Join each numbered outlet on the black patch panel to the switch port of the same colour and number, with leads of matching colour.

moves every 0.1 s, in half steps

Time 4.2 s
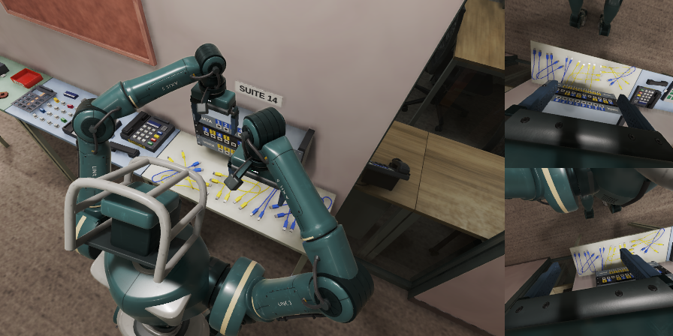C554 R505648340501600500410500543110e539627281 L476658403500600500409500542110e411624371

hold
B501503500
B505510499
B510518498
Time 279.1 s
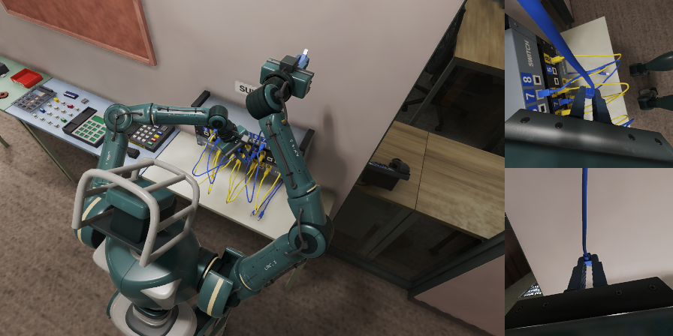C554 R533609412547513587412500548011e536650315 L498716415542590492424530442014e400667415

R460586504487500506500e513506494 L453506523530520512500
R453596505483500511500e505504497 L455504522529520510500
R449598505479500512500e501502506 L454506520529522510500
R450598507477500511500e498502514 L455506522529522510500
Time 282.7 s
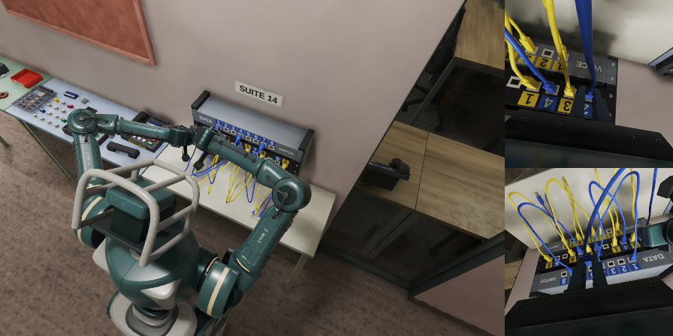C554 R484708417525585546412500548011e528659345 L454740465532569565410500544014e365680420

R500500500
hold
hold
L505504511
L509506518
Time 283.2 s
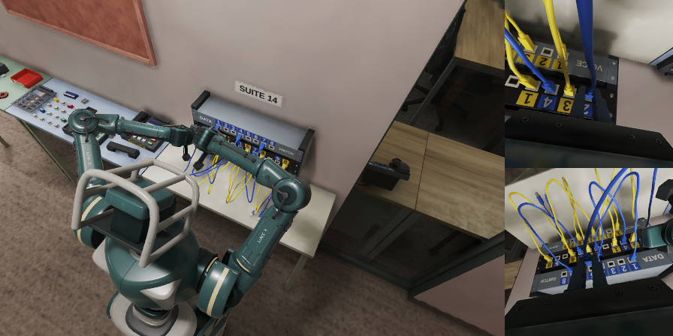C554 R483708417525585546412500548011e528659345 L454740466532569565410500544014e366680421

L511510522
L510512522
L511512523
hold
hold
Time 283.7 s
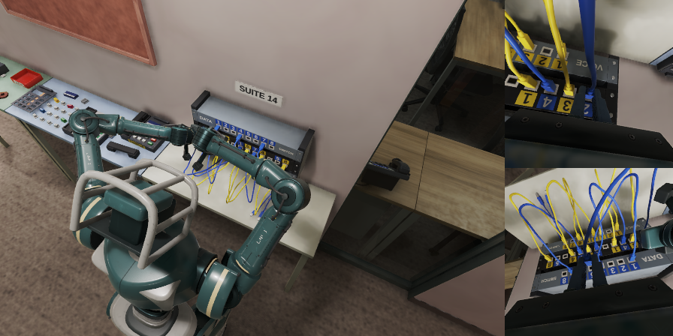C554 R483707416525585546412500548011e528659345 L454740467531569565410499544014e367680421

R503514510501500506500 L505506511
R503524514503502514500 L501502502500500500510e491516504
R503530514505504524500 L503500501500500500508
R499528512509506531500 L503500501
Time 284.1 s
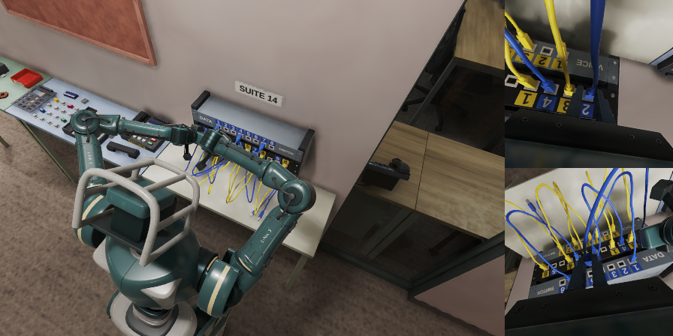C554 R484712419515586548414487550011e532662345 L455740467531569565410499544022e366682422

R499524512510506535500 L501492497
R497522512511506537500 L496482491
R496518515513506536500 L482458469496506502500
R494514516514506533500 L473438444493510504500
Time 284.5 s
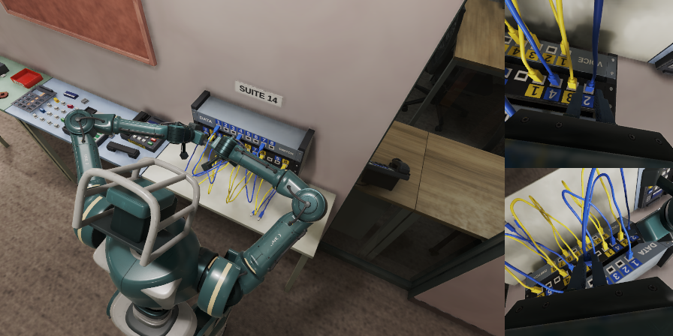C554 R483717422495583556423461551011e542670343 L452734462533570563411500546022e363680420

R493510517516506532500e531528485 L467430432487514506500
R495508518516506532500 L467430432485518510504
R496508520517506534500 L467428432483522511500e456478464
R496506520518506533500 L469426433483524511500
